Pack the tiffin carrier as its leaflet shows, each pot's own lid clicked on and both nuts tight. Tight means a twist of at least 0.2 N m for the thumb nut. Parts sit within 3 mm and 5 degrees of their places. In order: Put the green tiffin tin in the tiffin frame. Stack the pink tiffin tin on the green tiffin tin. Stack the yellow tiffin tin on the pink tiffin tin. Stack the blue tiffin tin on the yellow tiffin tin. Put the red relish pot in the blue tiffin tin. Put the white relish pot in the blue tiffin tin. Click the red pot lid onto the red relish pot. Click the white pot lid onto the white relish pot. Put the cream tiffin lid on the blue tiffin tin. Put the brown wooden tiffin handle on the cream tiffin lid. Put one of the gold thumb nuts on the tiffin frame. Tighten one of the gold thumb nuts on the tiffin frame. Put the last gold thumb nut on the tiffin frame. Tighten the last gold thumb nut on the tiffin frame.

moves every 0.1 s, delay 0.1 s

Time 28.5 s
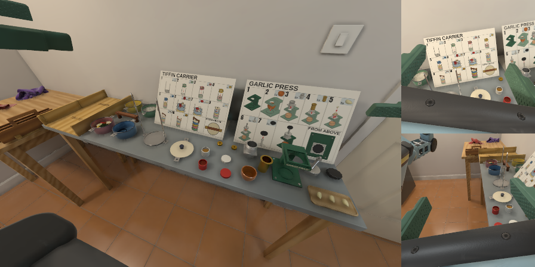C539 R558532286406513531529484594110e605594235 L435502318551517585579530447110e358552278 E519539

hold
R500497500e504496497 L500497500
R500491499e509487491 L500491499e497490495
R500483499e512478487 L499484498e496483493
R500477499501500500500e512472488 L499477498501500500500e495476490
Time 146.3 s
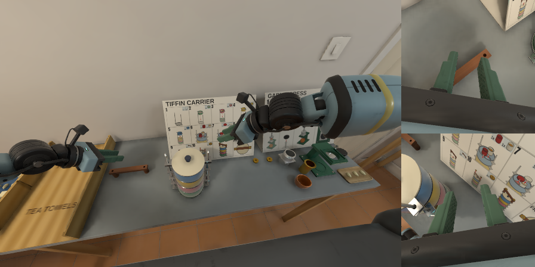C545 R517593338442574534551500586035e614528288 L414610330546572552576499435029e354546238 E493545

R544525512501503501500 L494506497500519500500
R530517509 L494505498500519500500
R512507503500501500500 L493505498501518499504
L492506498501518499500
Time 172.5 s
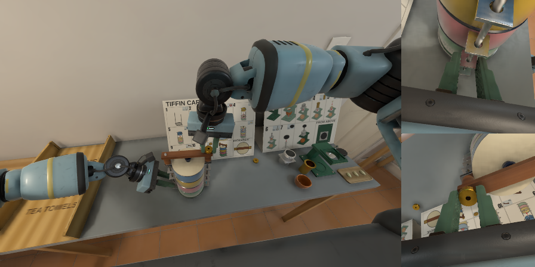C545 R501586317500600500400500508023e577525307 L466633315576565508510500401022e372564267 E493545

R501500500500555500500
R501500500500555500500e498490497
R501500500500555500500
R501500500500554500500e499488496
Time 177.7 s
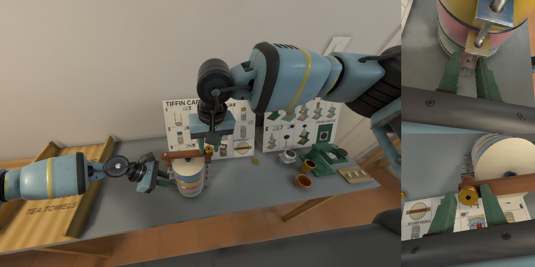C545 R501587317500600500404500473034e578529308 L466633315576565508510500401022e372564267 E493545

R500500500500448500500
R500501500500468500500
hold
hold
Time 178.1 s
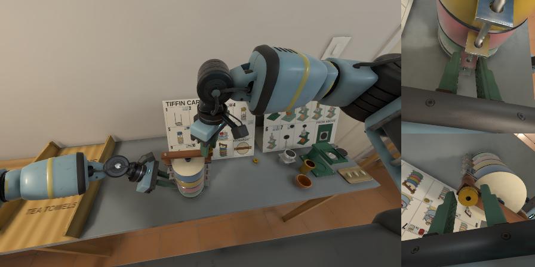C545 R501587317500600499443499418034e578532308 L466633315576564508510500401022e372564266 E493545

hold
R500500500500500500466
hold
hold
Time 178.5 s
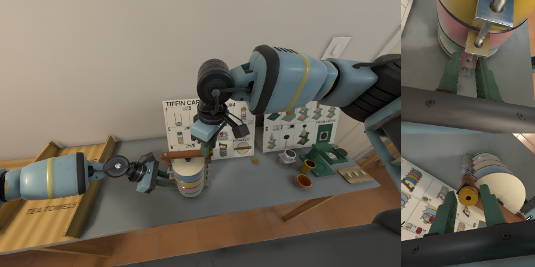C545 R501587317500600500444499417026e578532308 L466633315576565508510500401022e372564267 E493545

hold
R500500500500513500500
R500500500500534500500e498493499
R500500500500549500500
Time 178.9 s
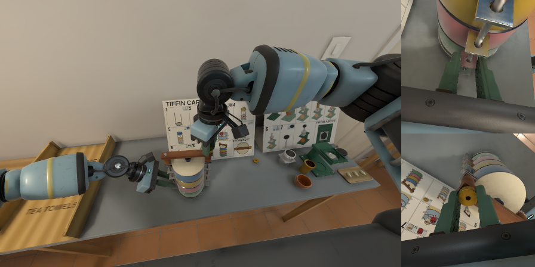C545 R501587317500600500438499422023e578531308 L467633315576564508510500401022e372564267 E493545

R500500500500554500500
R500500500499555500500e500492498
R500500500499555500500
R500500500500556500500
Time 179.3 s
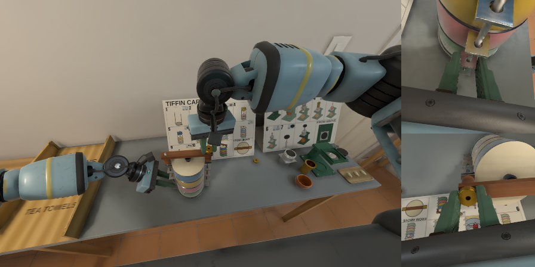C545 R501586317500600500401500487023e578528307 L467633314576565508510500401022e372564266 E493545

R500500500500555500500e499491498
R500500500500555500500
R500500500500554500500
R501500500499555500500e499490497
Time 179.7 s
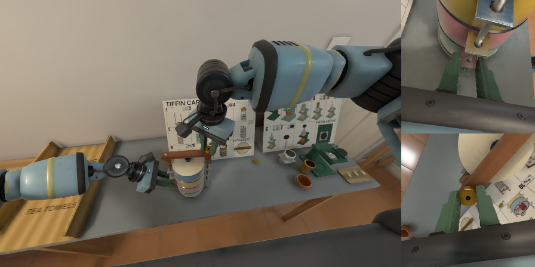C545 R501587317500600500424500565023e577524307 L466633315576564508510500401022e372564267 E493545

R501500500499555500500
R501500500500555500500
R501500500500554500500e497490497
R501500500500555500500
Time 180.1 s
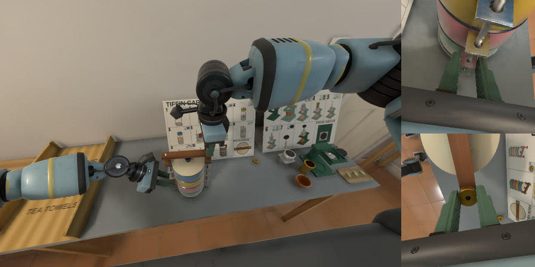C545 R501587317500600500496500600023e577521306 L467634315576564508510500401022e372564267 E493545

R501500500499555500500
R501500500499555500500e496488496
R501500500499555500500
R501500500500555500500
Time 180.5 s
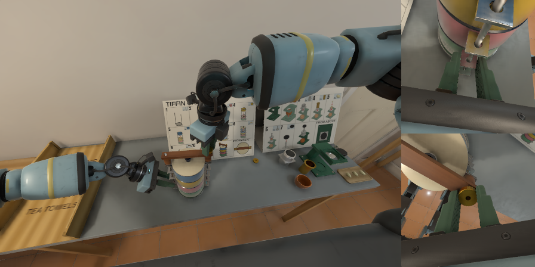C545 R501587317500600500571500571023e576516304 L467633315576565508510500401022e372564267 E493545

R501500500499555500500
R501500500499556500500e493485494
R501500500499555500500
R501500500500555500500
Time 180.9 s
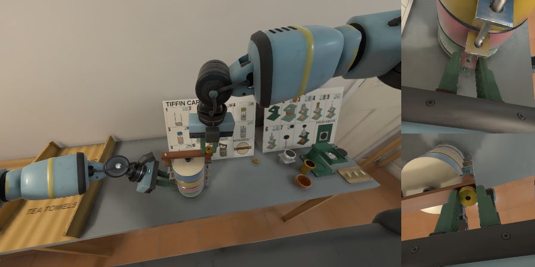C545 R501587317500600500600500496023e574511302 L466633315576564508510500401022e372564267 E493545

R501500500500555499500
R501500500499555500500
R501500500499555500500
R501500500499543499500
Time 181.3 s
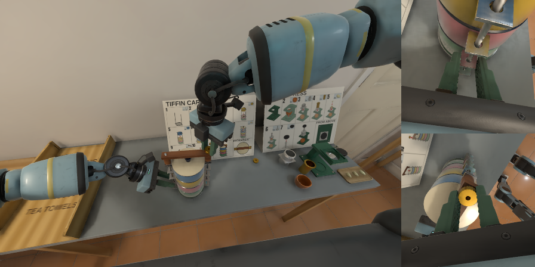C545 R501587317500600500565500424023e572505299 L467633315576565508510500401022e372564267 E493545

R501500500500521499500
hold
hold
R501499500500500500511
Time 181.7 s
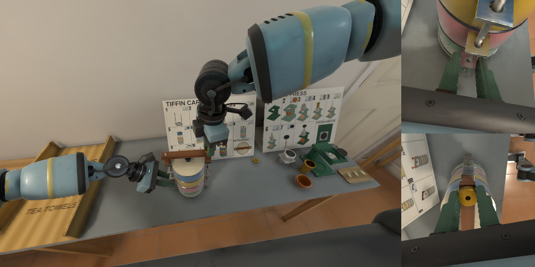C545 R501587317500600500530500405023e570502298 L467633315576564508510500401022e372564267 E493545

hold
R500500500
hold
R499500500500496499500
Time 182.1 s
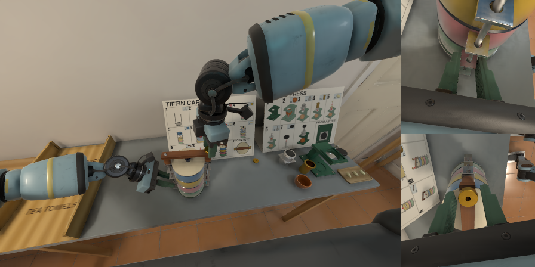C545 R501587317500600500530500405034e570502298 L466633315576564508510500401022e372564266 E493545

R500500500500477499500e501505503
R500500500500456500500
R500500500500447500500
R500500500500445500500e505512506
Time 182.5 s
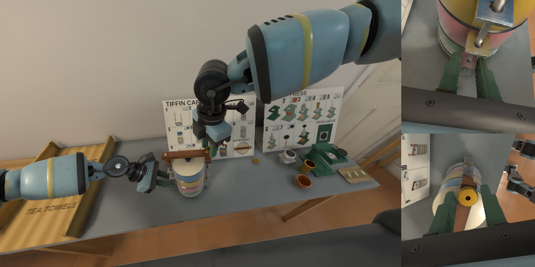C545 R501587317500600500560500420034e571505299 L467633315576564508510500401022e372564267 E493545

R500500500500445500500
R500500500500445500500
R500501499500445500500
R500500500500446500500e506511504
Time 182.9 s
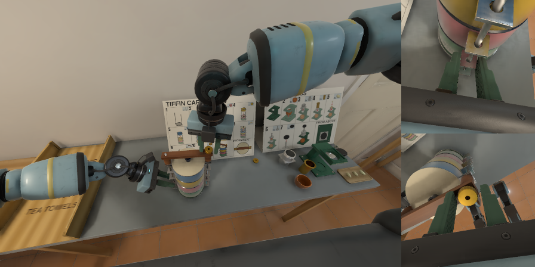C545 R501587317501600500600499490034e574511302 L467633315576564508510500401022e372564267 E493545

R500500500500446500500
R500500500500445501500
R500500500500445501500e504509503
R500500500501445500500
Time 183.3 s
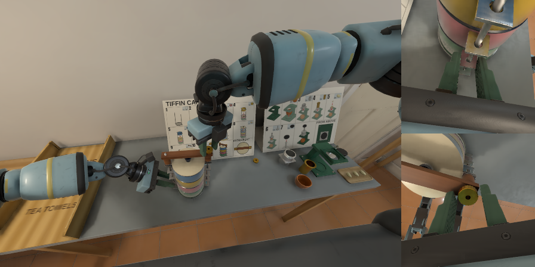C545 R501586317500600500575500567034e576516304 L467633315576564508510500401022e372564266 E493545

R500500500501445500500
R500501500500445500500
R500500500500446500500e502510503
R500500500500445500500
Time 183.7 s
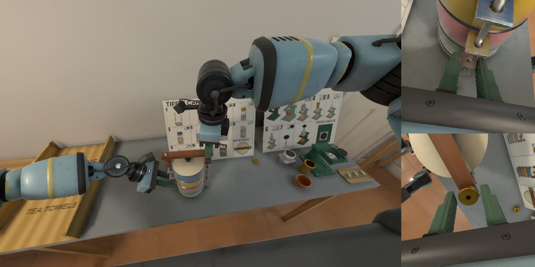C545 R501587317500600500512500599034e577521306 L467633315576565508510500401022e372564267 E493545

R500500500500444500500e501508502
R500500500501445500500
R500500500501445500500
R500501500500445500500e499507502
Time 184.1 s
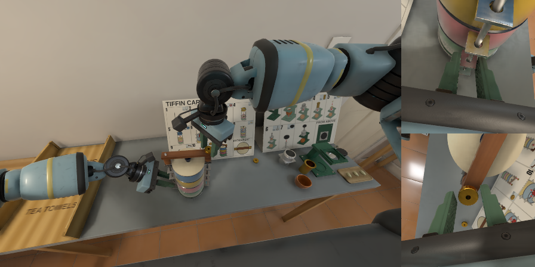C545 R501587317500600500428500569034e578524307 L466633315576564508510500401022e372564266 E493545

R499500500500446500500
R500500500500446500500
R500500500500445500500
R500500500501445500500e501505501
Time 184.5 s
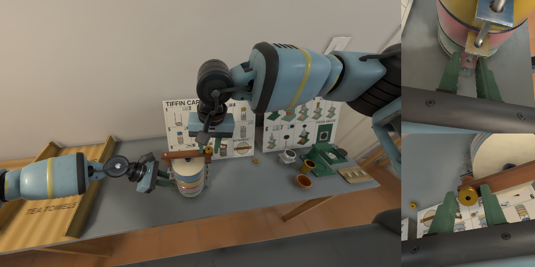C545 R501587317500600500400500504034e578528307 L466633315576564508510500401022e372564267 E493545

R500500500501445500500
R500500500500449500500
R500501500500469500500
R500500500500488500500
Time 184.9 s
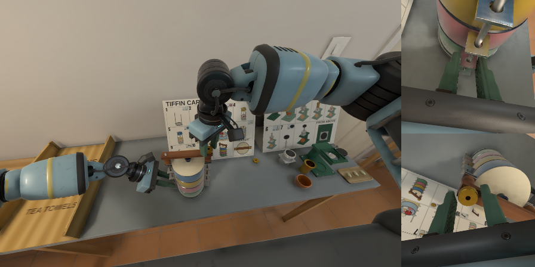C545 R501587317500600500435499424034e578531308 L466633315576564508510500401022e372564267 E493545

hold
hold
R500501500500501500466
hold
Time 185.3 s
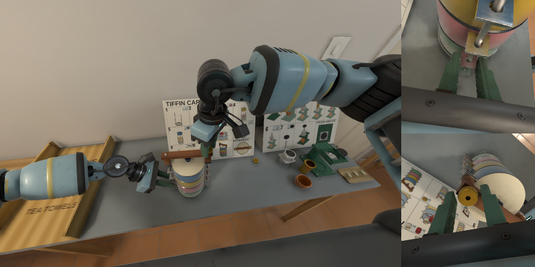C545 R501587317500600499444499417034e578532308 L466633315576564508510500401022e372564267 E493545

R500500500
hold
R500500500500504500500
R500500500500523500500e498494499
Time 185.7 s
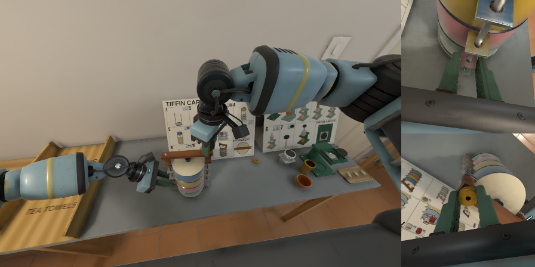C545 R501587317500600500443499418023e578532308 L466633315576564508510500401022e372564266 E493545

R500500500500543500500
R500500500500553500500
R500500500500555500500e500491498
R500500500499555500500
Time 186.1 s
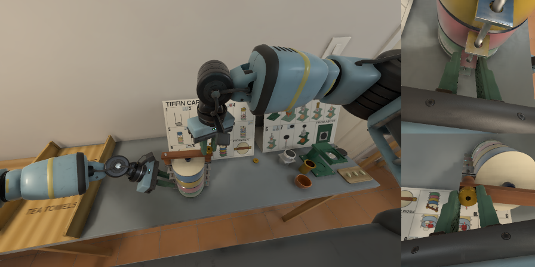C545 R501587317500600500405500468023e578530308 L466633315576565508510500401022e372564267 E493545

R500500500499555500500
R500500500500555500500
R500500500500555500500e499490498
R500500500500555500500
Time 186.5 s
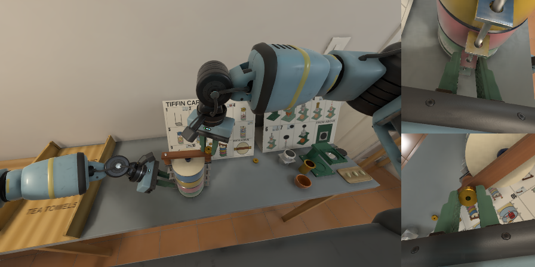C545 R501587317500600500408500538023e578527307 L466634315576565508510500401022e372564267 E493545

R500500500500555500500
R501500500500555500500e499490497
R501500500500555500500
R501500500499556500500
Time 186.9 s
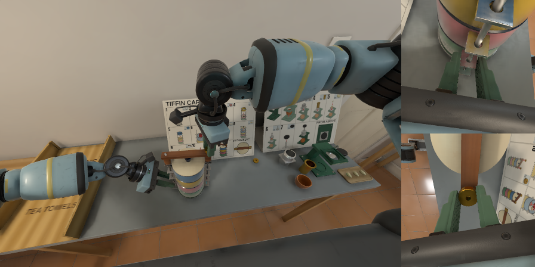C545 R501587317500600500465500594023e577522306 L467633314576565508510500401022e372564266 E493545

R501500500499555500500e497490497
R501500500500555500500
R501500500500556500500
R501500500500555500500e497488496
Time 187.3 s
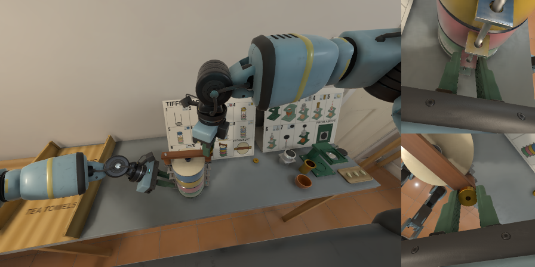C545 R501587317500600500546500589023e576518305 L467633315576564508510500401022e372564267 E493545

R501500499499555500500
R500500499499556500500
R500500499499555500500e495487495
R500500499499554500500
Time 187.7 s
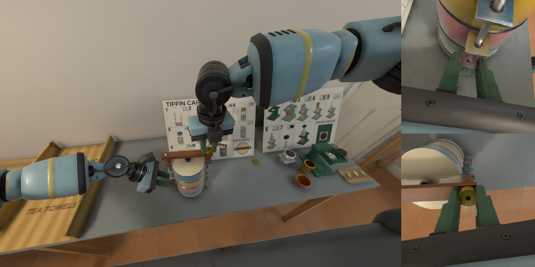C545 R501587317500600500599500516023e575514303 L466634315576564508510500401022e372564267 E493545

R500500500499555500500
R500500500499555500500
R500500499500555500500
R500500499500556500500e493484492
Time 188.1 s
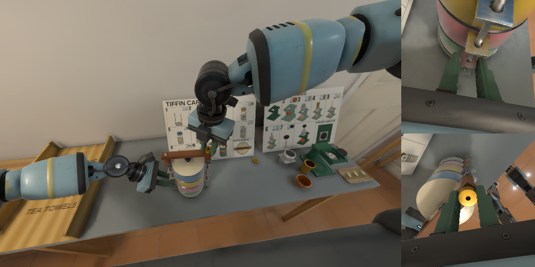C545 R501587317500600500579500439023e573508301 L466633315576565508510500401022e372564267 E493545

R500500500499552500500
R500500500500531500500
R500500500500511500500
hold
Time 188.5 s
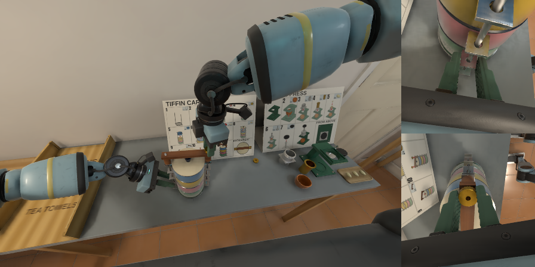C545 R501587317500600500531500405023e570503298 L466633315576564508510500401022e372564267 E493545

hold
R500500500500500500511
hold
hold
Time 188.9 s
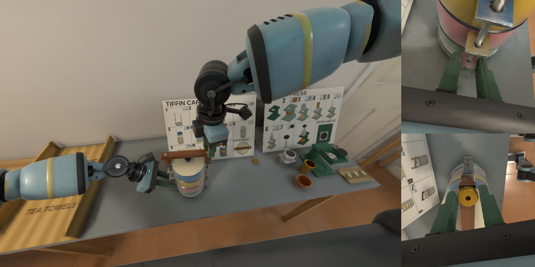C545 R501587317500600500530500405034e570503298 L466633315576564508510500401022e372564266 E493545

hold
R500500500500496500500
R500500500500477500500
R500500500500456500500
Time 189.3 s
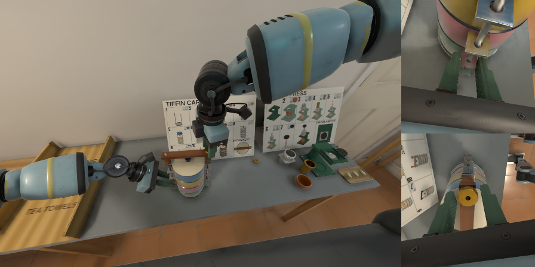C545 R501587317500600500536500407034e570503298 L466633315576564508510500401022e372564267 E493545

R500500500500447500500e506512506
R500500500500445500500
R500500500501445500500
R500500500501445500500
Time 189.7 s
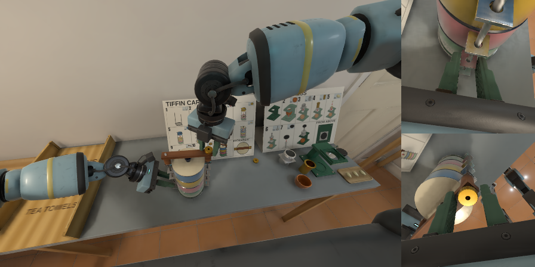C545 R501587317500600500592500460034e573508301 L467633315576564508510500401022e372564267 E493545

R500500500500445500500e504512505
R500500500500445500500
R500500500500445500500
R500500500500445500500e503511504
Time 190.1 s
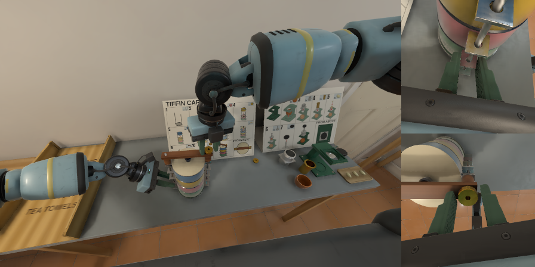C545 R501587317500600500595500531034e575514303 L466633315576564508510500401022e372564267 E493545

R500500500500446500500
R500500500501446500500
R500501500501445500500e503510503
R500500500500445500500
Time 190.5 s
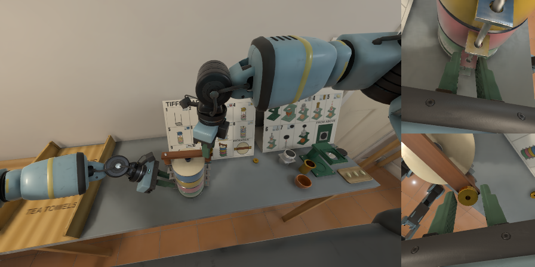C545 R501587317500600500542500591034e576519305 L466633315576564508510500401022e372564267 E493545

R500500500500445500500e502507502
R500500500500445500500
R500500499500445500500
R500501500500445500500
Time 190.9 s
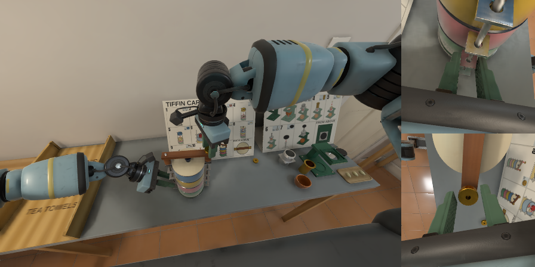C545 R501587317500600500452500588034e577523306 L466634315576564508510500401022e372564267 E493545

R500500500500445500500e500507502
R500500500500445500500
R500500500501445500500
R500500500501445500500e500505501
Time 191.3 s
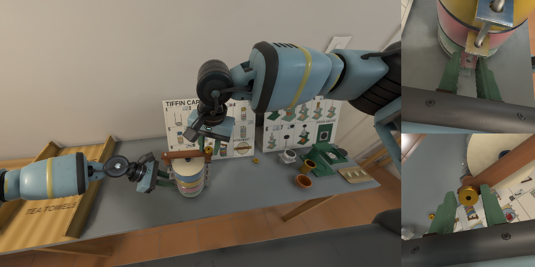C545 R501587317500600500403500524034e578527307 L467633315576564508510500401022e372564266 E493545

R499500500500445500500
R500500500500445500500
R500502500500446499500
R500500500501449500500e500504501
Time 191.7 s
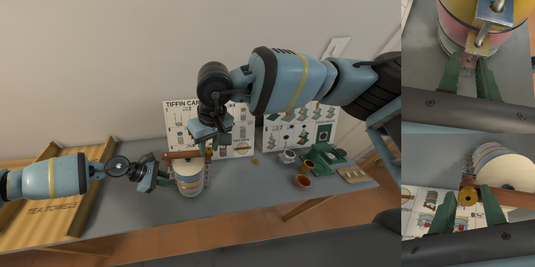C545 R501588317500600500417500445034e578531308 L466634315576564508510500401022e372565267 E493545

R500500500500468500500
R500499500500488500500
R500499500
hold
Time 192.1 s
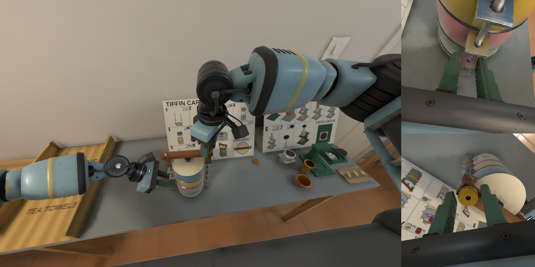C545 R501587317500600500444500417034e578532308 L466634315576565508510500401022e372564267 E493545

R500500500500501500466
hold
hold
hold
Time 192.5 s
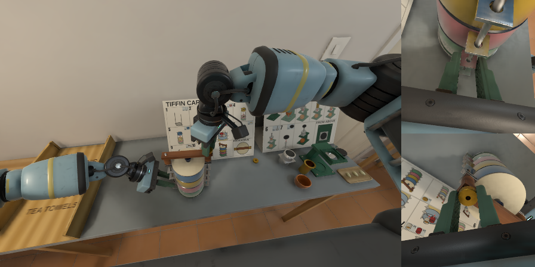C545 R501587317500600500444500417024e578532308 L466634315576564508510500401022e372564267 E493545

R500500500500504500500
R500500500500523500500
R500500500500543500500
R500500500499553500500e499494499
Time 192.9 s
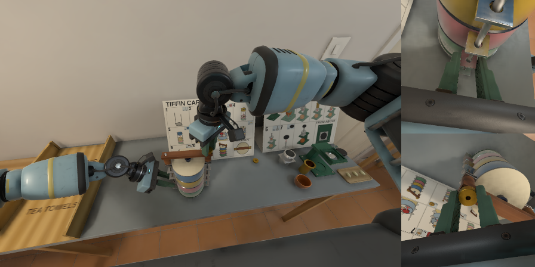C545 R501587317500600500426500433023e578531308 L466634315576564508510500401022e372564267 E493545

R500500500499555500500
R500500500500556500500
R500500500500555500500e500491498
R500500500500555500500
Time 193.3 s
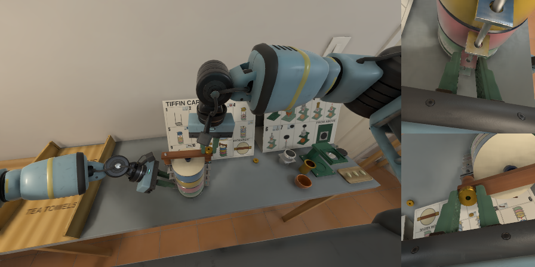C545 R501587317500600500400500509023e578529308 L466633315576564508510500401022e372564267 E493545

R500500500500555500500
R500500500499555500500e500491498
R500500500500555501500
R500500500500555500500
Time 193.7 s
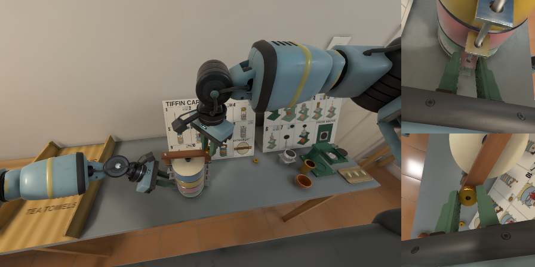C545 R501587317500600500432500573023e577525307 L466633315576565508510500401022e372564266 E493545

R500500500500555500500e500490497
R500500500500555500500
R500500500500555500500
R500500500500555500500e499488496
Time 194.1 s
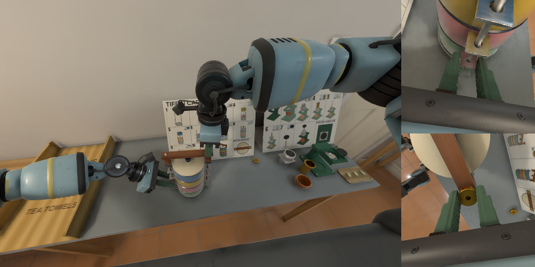C545 R501587317500600500518500598023e577521306 L466633315576565508510500401022e372564267 E493545

R500500500500555500500
R500500500500556500500
R500500500500556500500
R500500500500555500500e497489496
